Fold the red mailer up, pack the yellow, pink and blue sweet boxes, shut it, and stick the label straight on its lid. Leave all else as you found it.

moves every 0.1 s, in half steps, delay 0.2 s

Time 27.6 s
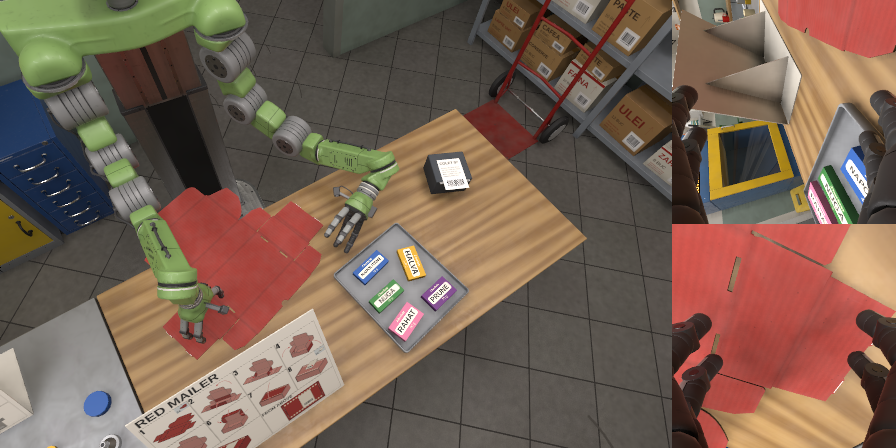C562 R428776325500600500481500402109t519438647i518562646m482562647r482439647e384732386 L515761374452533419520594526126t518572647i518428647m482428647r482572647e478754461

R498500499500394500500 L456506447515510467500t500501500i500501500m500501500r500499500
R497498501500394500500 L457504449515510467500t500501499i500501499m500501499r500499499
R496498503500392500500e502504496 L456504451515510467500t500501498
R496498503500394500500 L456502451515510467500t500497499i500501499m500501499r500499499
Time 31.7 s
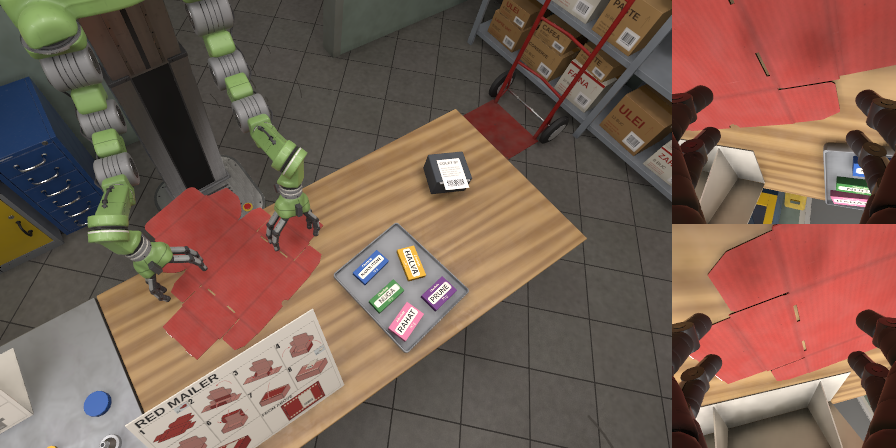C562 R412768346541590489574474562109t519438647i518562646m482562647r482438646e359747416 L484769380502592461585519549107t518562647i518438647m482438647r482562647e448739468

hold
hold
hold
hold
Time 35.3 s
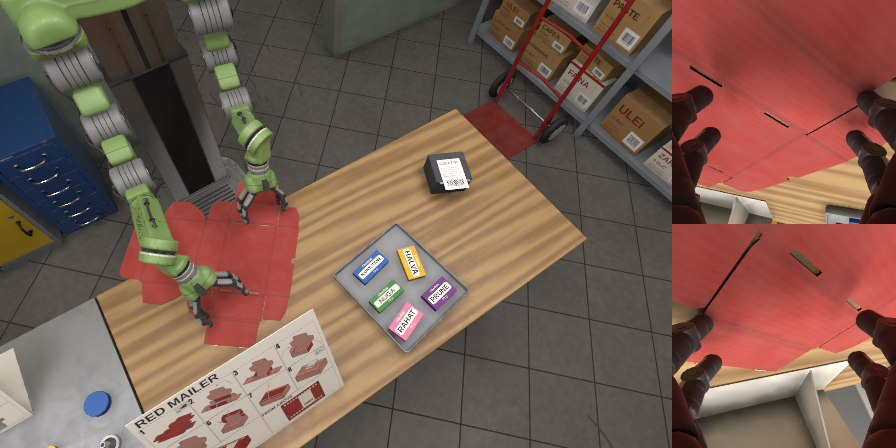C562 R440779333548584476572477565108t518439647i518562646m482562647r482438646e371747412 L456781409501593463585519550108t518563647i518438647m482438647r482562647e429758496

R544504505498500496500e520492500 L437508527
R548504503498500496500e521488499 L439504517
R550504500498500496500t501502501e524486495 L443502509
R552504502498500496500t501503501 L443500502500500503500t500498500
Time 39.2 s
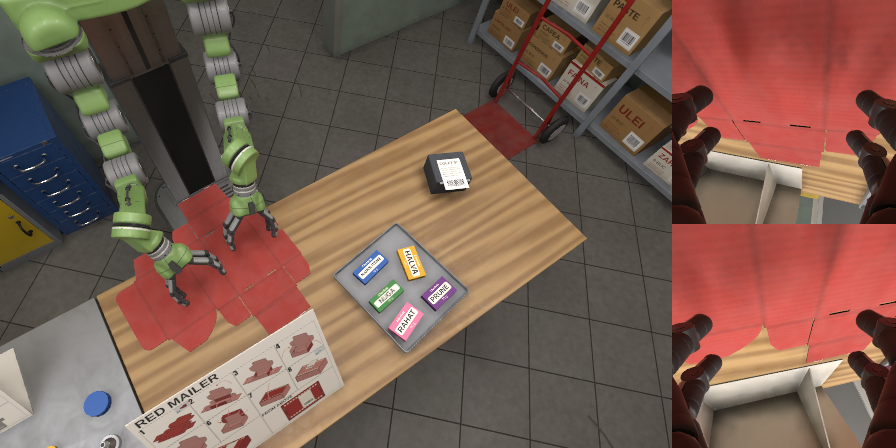C562 R420770349546586479574477564108t518438646i518562646m482562647r482438646e359753424 L456772377505588452586520546107t518562646i518438647m482438647r482562647e433749473

R454504591511498508500 L556502417489500494500
R466508595510500510500 L557502415488498493500
R473510598510500510500 L559500416488498493500
R477510600511500508500 L557502415489500494500
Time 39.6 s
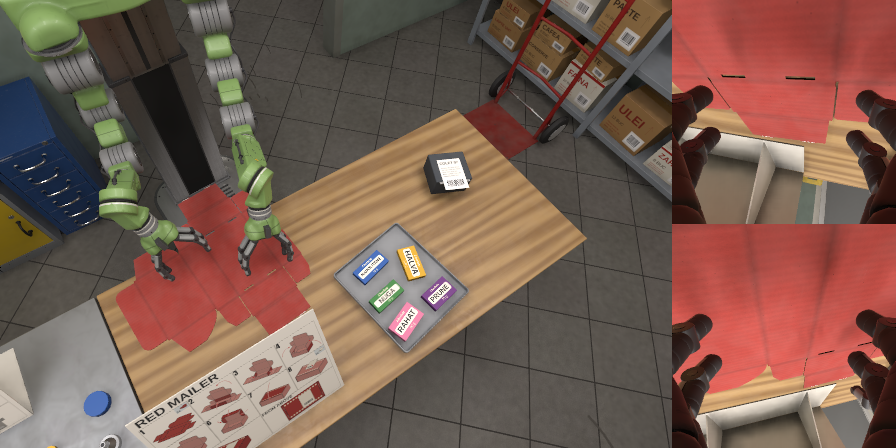C562 R409771365542590484575477562108t518438646i518562646m482562647r482438646e354755434 L467773361507585448587521545107t518562646i518438647m482438647r482562647e438742464

R484508581511500506500 L543500437491500496500
R491504541 L521498473
L504500495497500498500
R500500503
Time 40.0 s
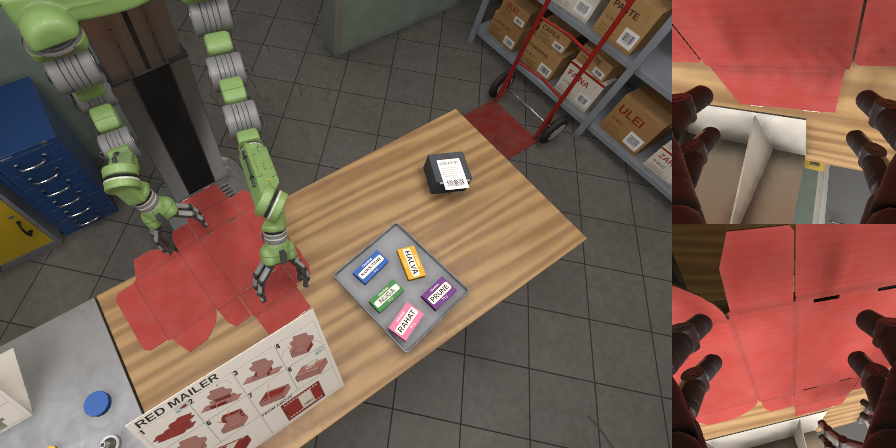C562 R404773384537592489576477560108t518438646i518562646m482562647r482438646e348756448 L479773344510581443588520544107t518562646i518438647m482438647r482562647e445726452

hold
hold
hold
L498496506
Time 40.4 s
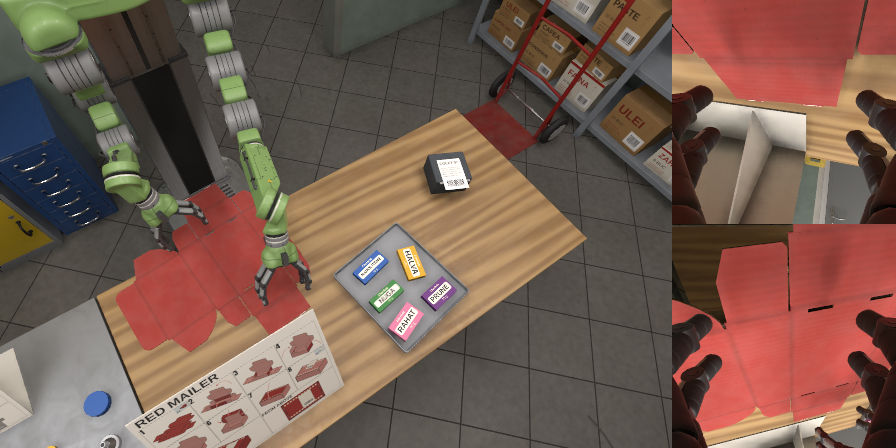C562 R404773385536593490576476560108t518438646i518562646m482562647r482438646e348756448 L479773342510581442588520543107t518562646i518438647m482438647r482562647e445726451

hold
hold
hold
hold
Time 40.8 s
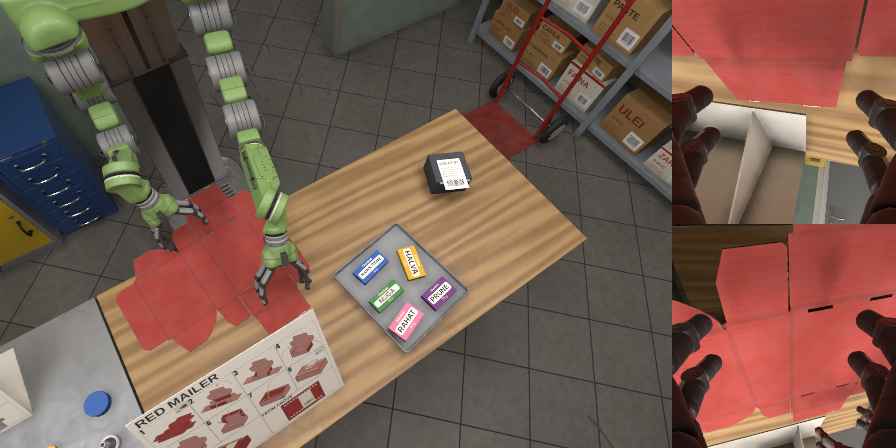C562 R404773385536593491576476560108t518438646i518562646m482562647r482438646e348755448 L479773343511581442588520543107t518562646i518438647m482438647r482562647e445727452

R500518503 L499516502
R502534504 L499534502
R504532501 L498534503
R507522498 L494524505
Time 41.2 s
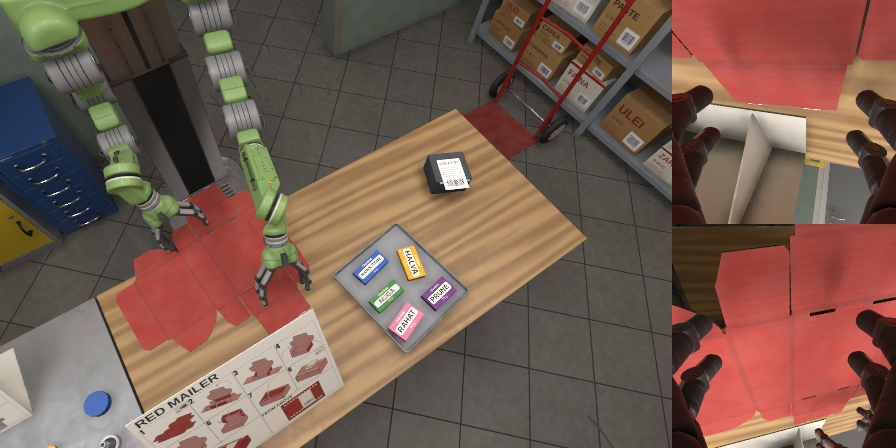C562 R404776386536593491576476560108t518438646i518562646m482562647r482438646e348756449 L479776343510581442588520543107t518562646i518438647m482438647r482562647e445727452

R513510492 L485514506
R517500491 L480504507
R514498495 L485504506t501499501
R506500499 L494504505
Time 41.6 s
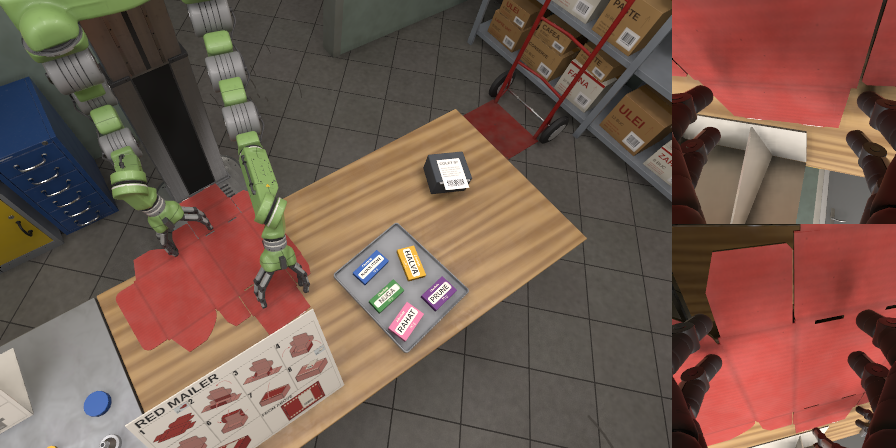C562 R406780384536593491576476560108t518438646i518562646m482562647r482438646e348759448 L477780343511580441588520543109t518563646i518438647m482438647r482562647e444729452

R498498496 L499504512t501498501
R496498489 L500504520502500504500
R495498484 L503504530504500505500
R493498480e508516476 L507504538504500505500e503508510
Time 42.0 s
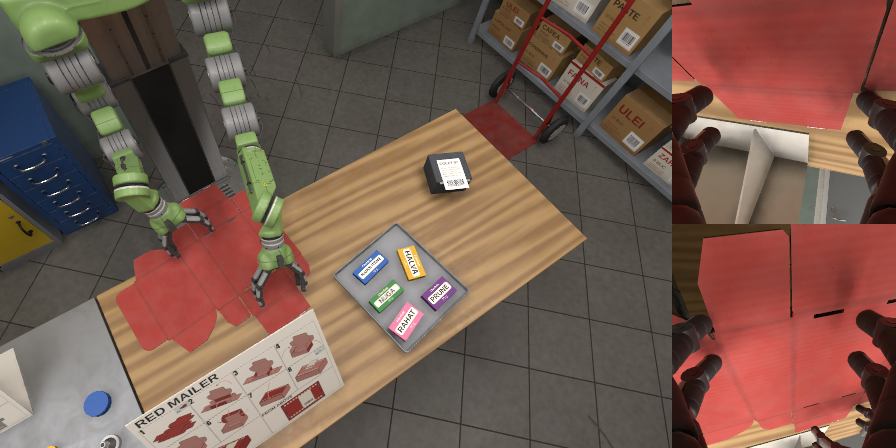C562 R407780383536593491576476560108t518438646i518562646m482562647r482438646e349759447 L476780344511580442588519543107t518562647i518438647m482438647r482562647e443731453

R492498471497500500500 L507504548506498505500t502500500
R492500464 L505504556506498505500t502501500
R492502464 L501504558508500506500t502502500
R495504464 L498504559507500508500
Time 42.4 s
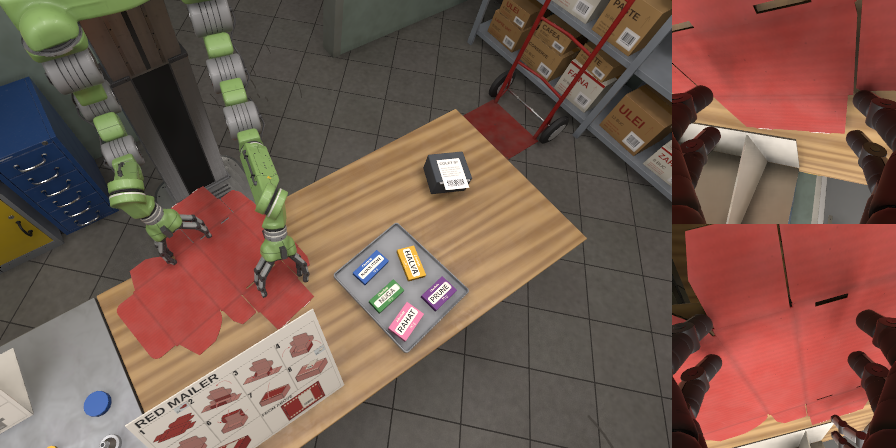C562 R406780377536593490576477561108t518439646i518562646m482562647r482438646e351761443 L477780352509583445587520544105t518560647i518438647m482438647r482562647e443734457

R499504462t500498500 L495506559507500508500t501503499
R499504462 L492506557508500506500
R500504460500500497500t500497500 L488506556508500506500
R502504461 L485506556508500506500
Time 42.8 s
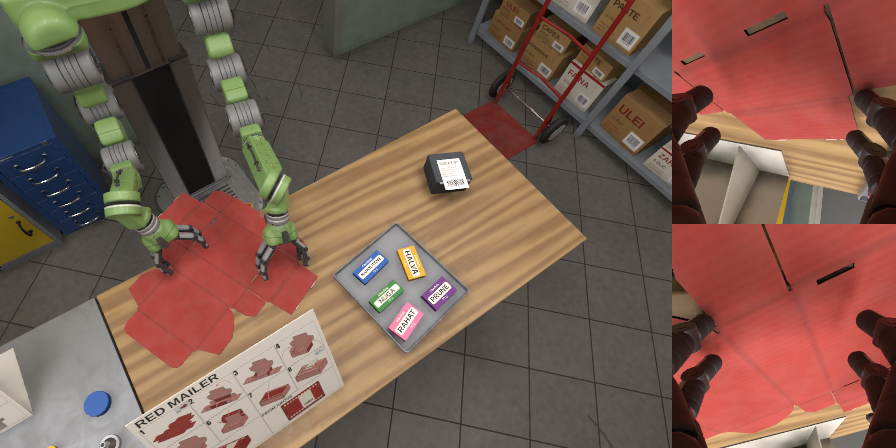C562 R405780368535593490576478560107t518440647i518562646m482562647r482438646e352759436 L477780364506585448587521545106t519561647i518438647m482438647r482562647e442741465

R501504468t500496500 L478506559507500508500
R501504473 L473506562508500509500t500501500
R502504474t500496500 L469506564510498507500
R503504477 L468506559508498506500
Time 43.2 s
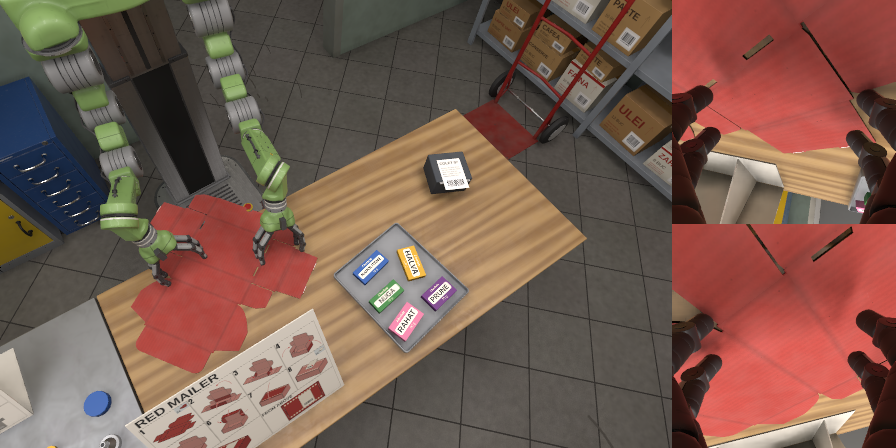C562 R405780361536593490576477560107t519439647i518562646m482562647r482438646e354757430 L473780376503588452586522546108t519562646i518438647m482438647r482562647e440746473

R501504486 L479504537
R501504496 L492504514
hold
R502504501498498499500
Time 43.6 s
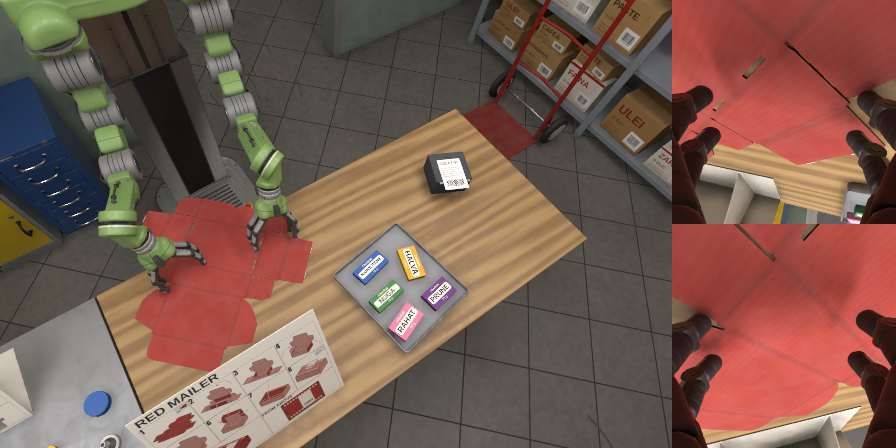C562 R406780356536593489576477560109t519437647i518562646m482562647r482438646e355756426 L467780386502590456586522547108t518563646i518438647m482438647r482562647e437749480

L498504503500500503500t501499501
R500504503500500497500
Rt499499499
Lt501498500
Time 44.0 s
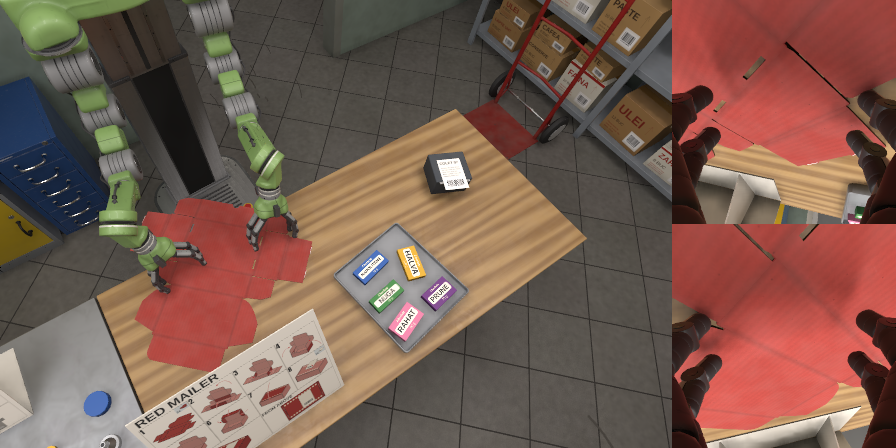C562 R406780356536593489576478561109t519437647i518562646m482562647r482438646e355756426 L467780386501590456586522547109t518563647i518438647m482438647r482562647e437749480

R500504500 L498506506
R502502491t500501500 L483506525500500503500
R506502482500498497500 L465504546502500504500t501498500
R509502479 L454504558
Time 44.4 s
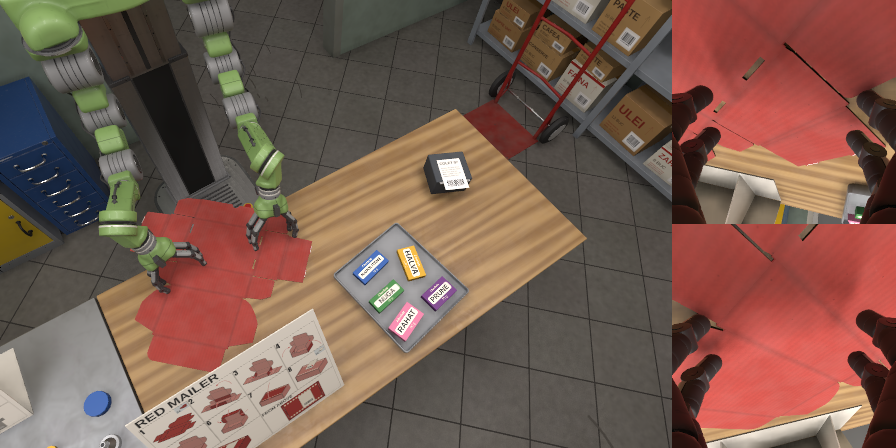C562 R406780356536593488576478560109t518437646i518562646m482562647r482438646e355756427 L467780386501590456586522547108t518562646i518438647m482438647r482562647e437749480

R511502478 L452504557502498504500
R515502476500500497500t500500501 L451504551
R518504476 L452504547504500505500
R521504476498500496500 L451504541
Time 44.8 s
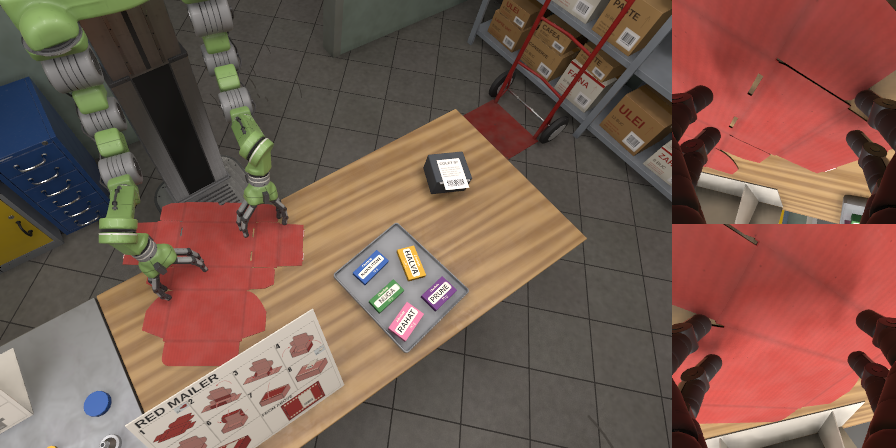C562 R408780351537592489576477561109t518438646i518562646m482562647r482438646e357755423 L458780398501590457585522548107t518561646i518438647m482438647r482562647e431753489

R524504475 L451504535t501500501
R528504473 L449504531502500504500
R532504471t500501500 L449504527504500505500
R536504469498500496500 L450504520t501500500
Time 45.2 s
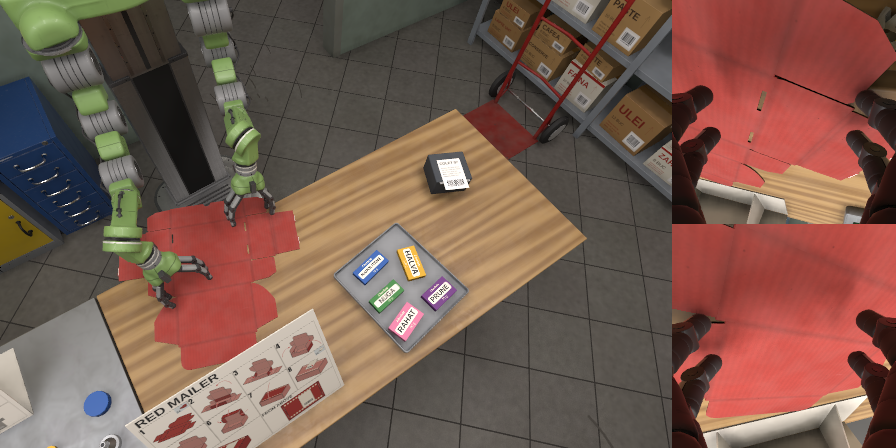C562 R412780345537592488576478561109t518437647i518562646m482562647r482438646e359752418 L447780406500591458585522548107t519562647i518438647m482438647r482562647e426755497

R537504471 L453502512503500502500
R535504474t500502501 L460498507503500502500t499500500
R529504479 L465500506t499500500
R522504487t500502501 L474500505
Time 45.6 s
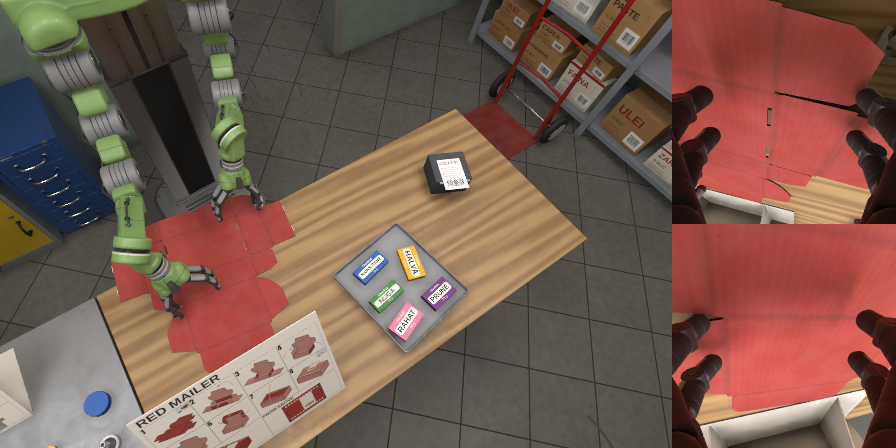C562 R419780338537592487576478561110t519437646i518562646m482562647r482438646e363748412 L437781409498592461585522548107t519562647i518438647m482438647r482562647e422756502

R519504492 L482500504
Rt499502500 L490500503502500501500
R504504501500498497500t499503500
L500498500
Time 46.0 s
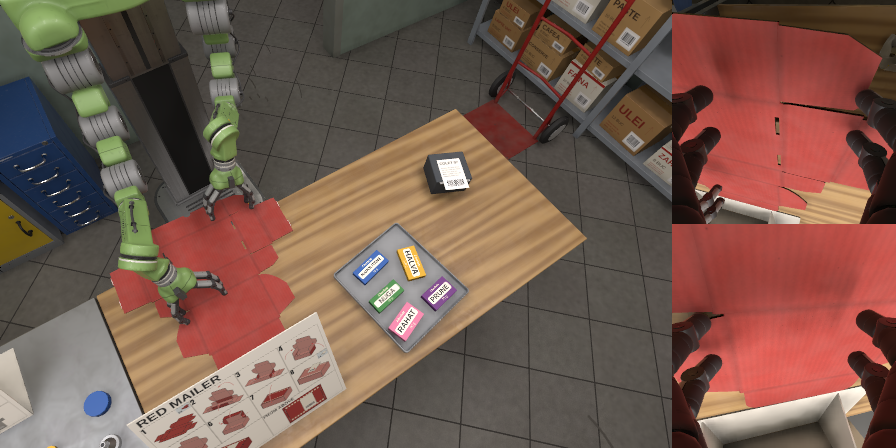C562 R424780334538592487576478561109t519437647i518562646m482562647r482438646e367745409 L432781410497592461585523548107t518562647i518438647m482438647r482562647e421755503

hold
L502496501
L512480501499500502500
Rt500501501 L525464494
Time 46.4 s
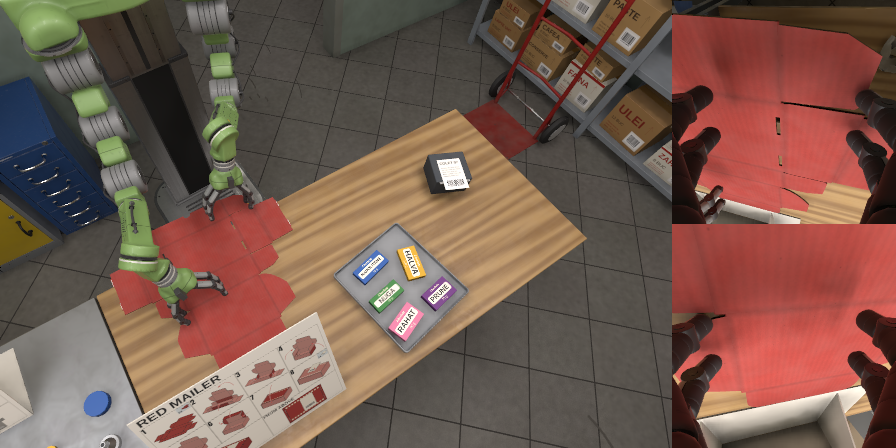C562 R424780334538592486576478561108t518439646i518562646m482562647r482438646e367745409 L432781410497592462584523549107t518562647i518438647m482438647r482562647e421755503

L541470466497500500500
Rt501501501 L551488436496502502500
L556496420496502502500
L559498416494502501500
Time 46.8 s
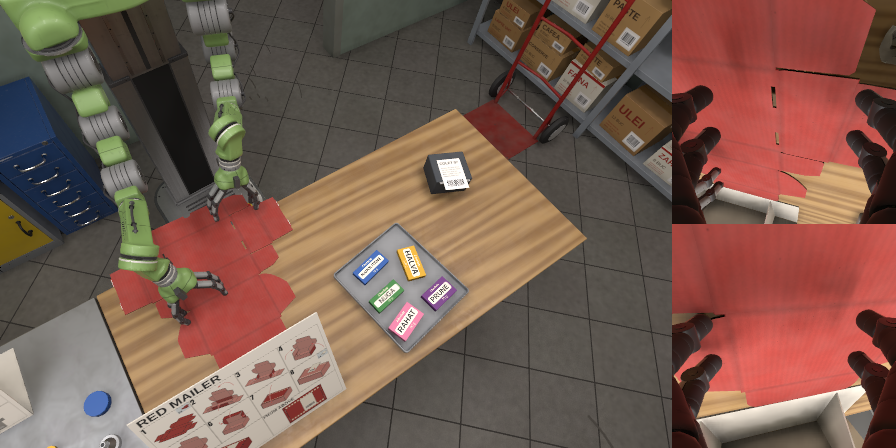C562 R424780334538591486576478562108t518438647i518562646m482562647r482438646e367745409 L438775405496592461584524548107t518562647i518438647m482438647r482562647e423752498

L559498416494500501500
Rt500501500 L559498419493500502500
L554500426
L546504437494500501500
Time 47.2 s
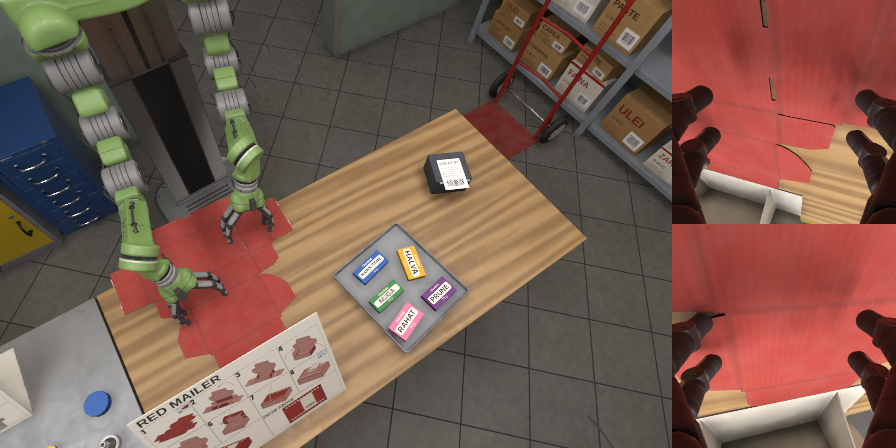C562 R424780334538591486576478561108t519438647i518562646m482562647r482438646e367745409 L451775386494591459584527546107t518562647i518438647m482438647r482562647e431747483

L527514461
L511524486496500499500
L496520502
L487510510
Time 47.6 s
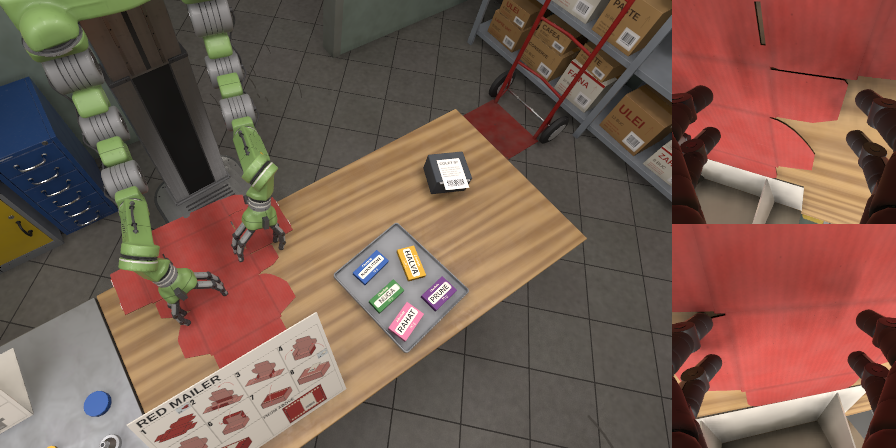C562 R424780334538592486576478561108t519438647i518562646m482562647r482438646e367745409 L458778375492590457584529545107t518562647i518438647m482438647r482562647e437742472

L483506512
Rt500501500 L480506513
L480506513
L480506513t501500500
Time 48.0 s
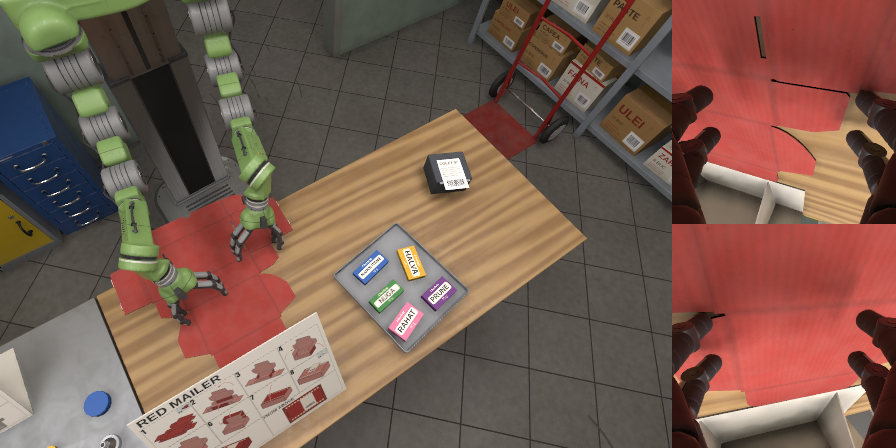C562 R424780334538591486576478562108t518438647i518562646m482562647r482438646e367745409 L456779376493589456585529545108t518562647i518438647m482438647r482562647e435744474

L486506509
hold
Lt502499500
Lt502498500
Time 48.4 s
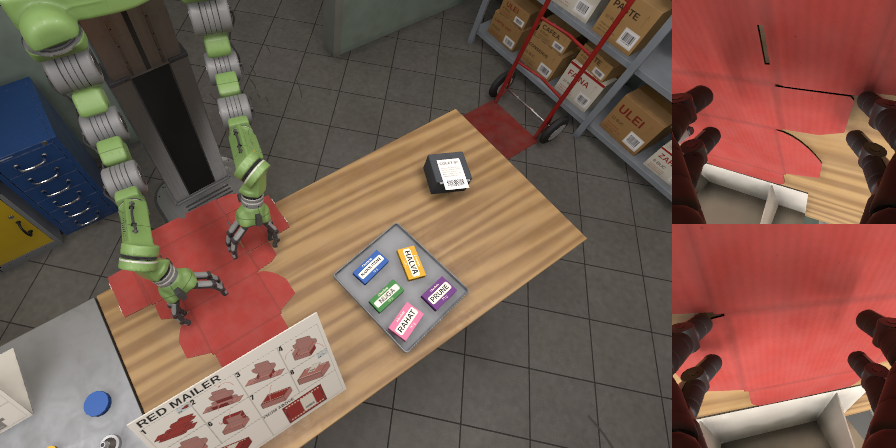C562 R424780334538591486576478562108t518438646i518562646m482562647r482438646e367745409 L453779378494589456585528545109t518563646i518438647m482438647r482562647e434746476

R500500503 L500502503t501496500i500502500m500502500r500498500e504506498
R496484505t500500501 L510488503t500490501i500508500m500508500r500492500e509498494
R496468512498500499500t500503500i500497500m500497500r500503500 L522472504498498506500t500488501i500511500m500511500r500489500e518490493
R504470541493500500500t500508500i500491500m500492500r500509500 L542470511492494511500t500490500i500511500m500511500r500489500
R513488575492498501500t500511500i500487500m500488500r500512500 L557482524487492518500i500510500m500510500r500490500
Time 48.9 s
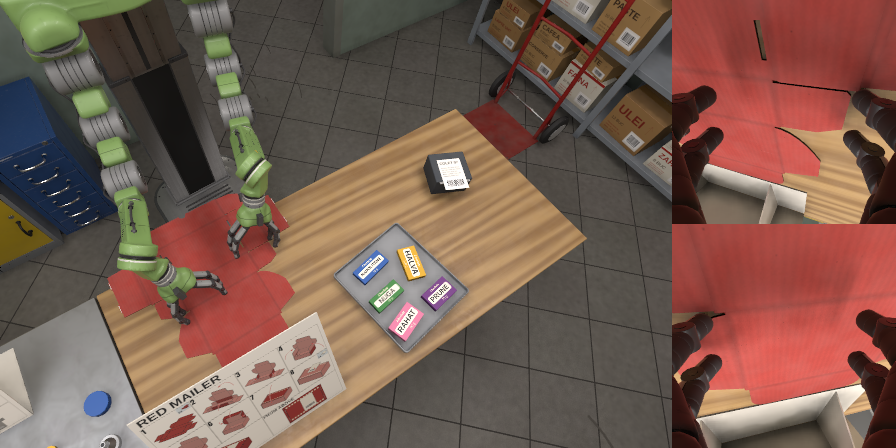C562 R423778334538591486576477562108t518439647i518562646m482562647r482438646e366745409 L455778378493589456585529545097t518557647i518443647m482443647r482557647e434746475

R519498597489498502500t500509500i500487500m500488500r500512500 L570488533483490525500t500496500i500504500m500504500r500496500
R525504607486498502500t500506500i500487500m500488500r500512500 L575492537482488527500t500496500i500503500m500503500r500496500
R525508609486498502500t500504500i500488500m500488500r500512500 L578498536482488527500i500514499m500514499r500486499
R523508608489496502500t500505500i500488500m500488500r500512500 L577496534481488528500t500503500i500502500m500502500r500498500
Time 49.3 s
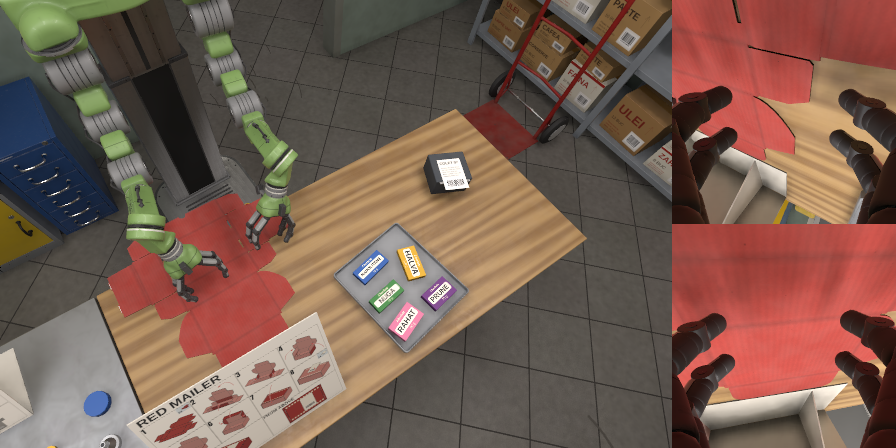C562 R426776350538590479575483564083t518450647i518549646m482549647r482451646e365751420 L468774382483583447576546547079t518548647i518453647m482453647r482547647e441746479

R522508607489496502500t500507500i500494500m500489500r500510500e490540570 L576498535481488528500t500501500i500501500m500501500r500499500e526500515
R522508607488498503500t500508500i500495500m500495500r500505500e495522536 L575498534482488527500t500499500i500494500m500494500r500506500e541506526
R523508608488498503500t500508500i500496500m500496500r500504500 L575496534482488527500
R523508608486498502500t500500499i500498500r500502500 L575496534481488525500
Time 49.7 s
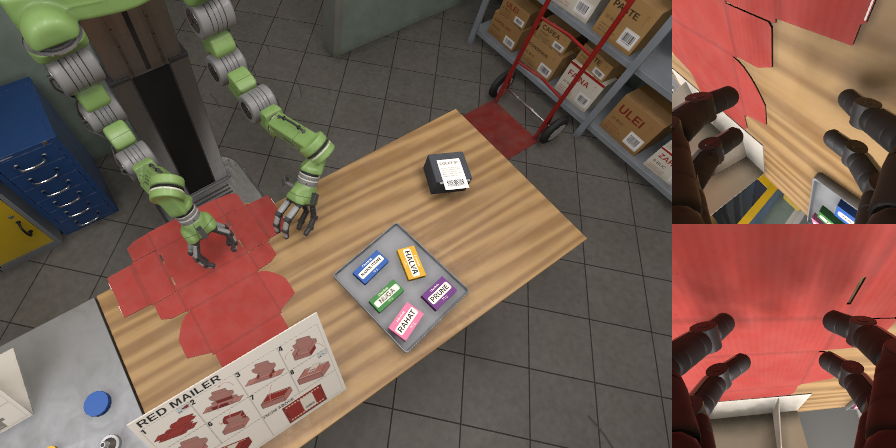C562 R431777373537588471574491566064t518457647i518537646m482536647r482464646e363761437 L484773389472570434560566545074t518548647i518457647m482457647r482543647e450747486

R522508610487496500500t500509498i500484497m500483497r500516497 L573496536481488525500r500501500
R519506600489496502500t500502500i500498500m500499500r500501500 L573498536482488527500
R511504561t500505501 L575498534482486527500
R503502520 L573498533482486527500
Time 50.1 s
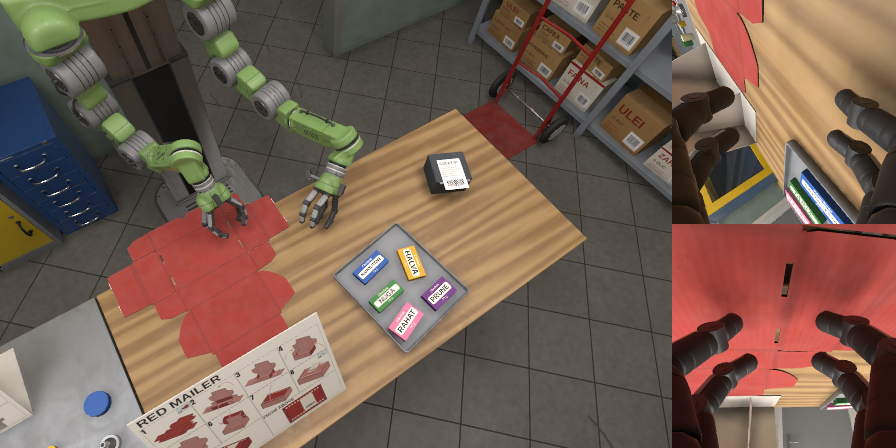C562 R436779396536585463573499568048t518464646i518528645m482527646r482473645e359767451 L501772396466554423541582539075t518546647i518455646m482455646r482545647e459748491

Rt500502500 L571498532482488527500
R498500499500500500500 L567498528483488525500
Ri500501500 L540496520489492514500
L511496508
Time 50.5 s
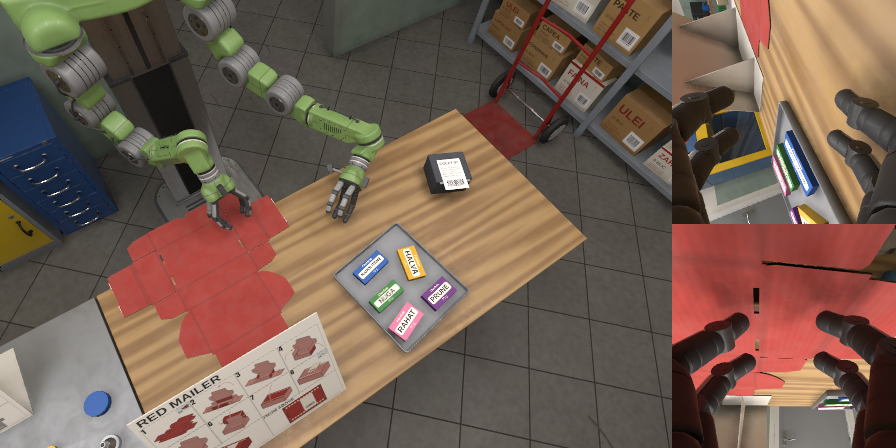C562 R437779401536585462573500569049t518467647i518532646m482533647r482468646e357768455 L517771403464535413519593530075t518546647i518455646m482455646r482545647e470745494

L496498502500500500500
hold
L496498499
hold
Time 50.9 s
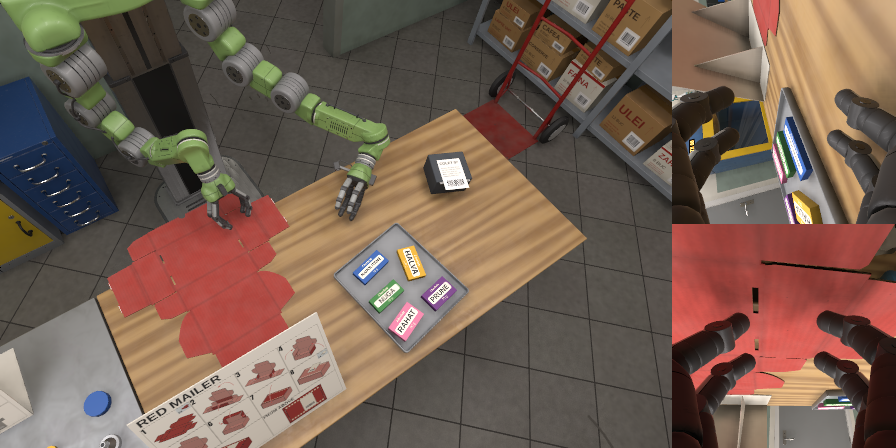C562 R437779401536585461573500569050t518467646i518533646m482533647r482467646e357768455 L521771405465531412514595527075t518546647i518455646m482455646r482545647e474743495

hold
R497500500 L497498498
hold
hold
L496498499
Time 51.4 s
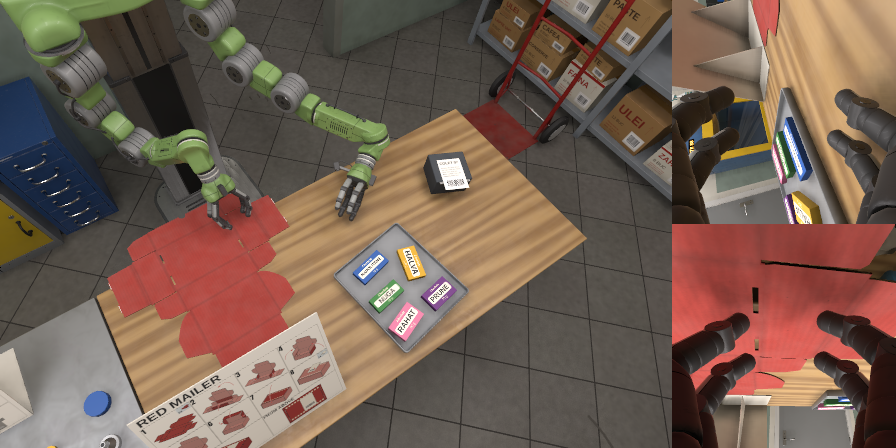C562 R438780401536585461573500569050t518467646i518533646m482533647r482467646e357768455 L521771405465531412514595527075t518546647i518455646m482455646r482545647e474743495

hold
hold
B499496495
B497484482
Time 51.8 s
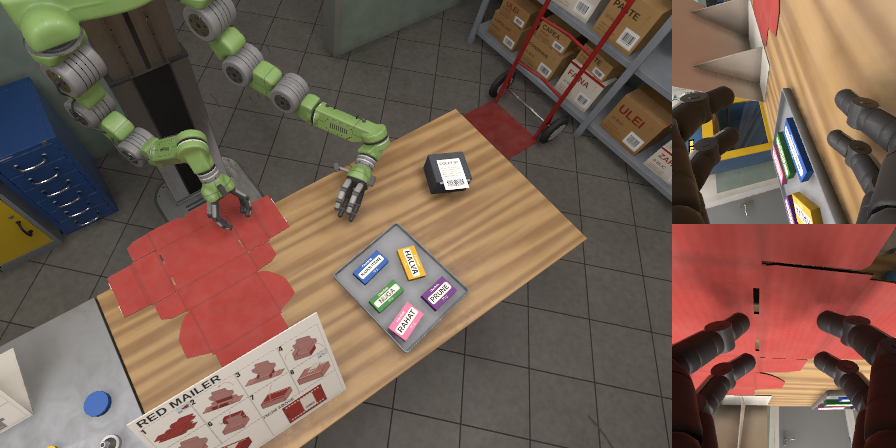C562 R438780401536585461573500569050t518467646i518533646m482533647r482467646e357768455 L520771404465531412515595527075t518546647i518455646m482455646r482545647e474743495

R494498498 B493468466
B491458455
B491457454
B493466463
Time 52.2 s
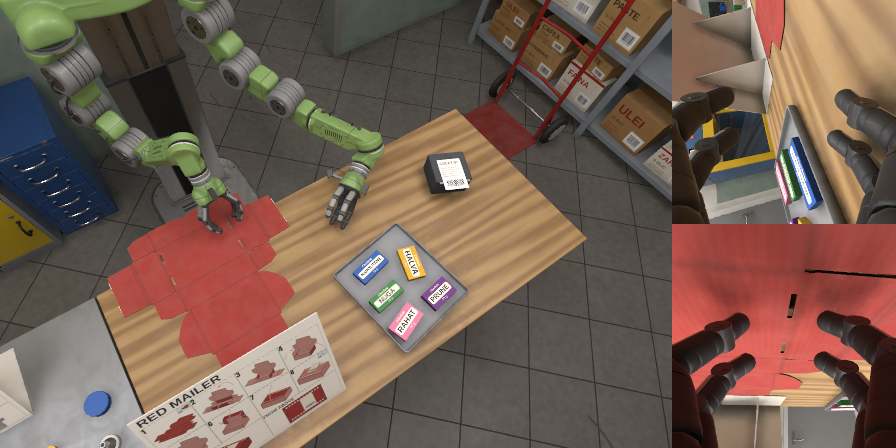C562 R427780395533585459576501565050t518467646i518533646m482533647r482467646e348768453 L510772394460530414515595526075t518546647i518455646m482455646r482545647e467744486

B496482481
hold
hold
hold
